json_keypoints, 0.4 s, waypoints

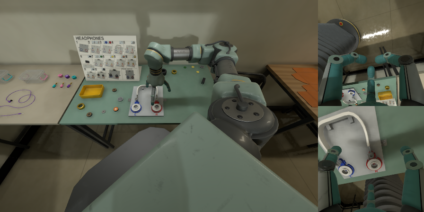R 410 -317 104, 0 0 -100, -100 -8 0, 142, tips 0 -82 146, 71 41 147, -71 41 147. L 314 369 199, 0 0 -100, 42 91 0, 22, tips 0 19 133, 17 -10 132, -17 -9 133. Base. Head -41 55. Camera 78 -47 584, 42 -37 -82, -66 -75 0
{"right": {"points": [409.7, -316.7, 223.5, 490.5, -310.8, 103.5, 328.9, -323.1, 103.5], "thumb": [0.0, -82.0, 146.3], "index": [71.0, 40.9, 146.8], "middle": [-71.0, 41.1, 146.5]}, "left": {"points": [314.4, 369.4, 319.4, 323.3, 388.5, 199.4, 305.3, 350.2, 199.4], "thumb": [0.0, 19.1, 132.6], "index": [16.7, -9.5, 132.4], "middle": [-16.7, -9.3, 132.9]}, "base": [0.0, 0.0, 0.000], "head": [-0.718, 0.967]}

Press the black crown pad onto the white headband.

{"right": {"points": [398.1, -369.2, 223.3, 466.0, -364.3, 103.3, 330.1, -374.7, 103.3], "thumb": [0.0, -66.1, 146.5], "index": [55.4, 32.1, 146.8], "middle": [-55.1, 31.3, 146.5]}, "left": {"points": [313.8, 369.6, 319.5, 323.2, 388.4, 199.5, 304.8, 350.3, 199.5], "thumb": [0.0, 18.1, 132.7], "index": [16.8, -9.6, 132.4], "middle": [-16.4, -9.1, 132.8]}, "base": [0.1, 0.4, -0.001], "head": [-0.716, 0.967]}
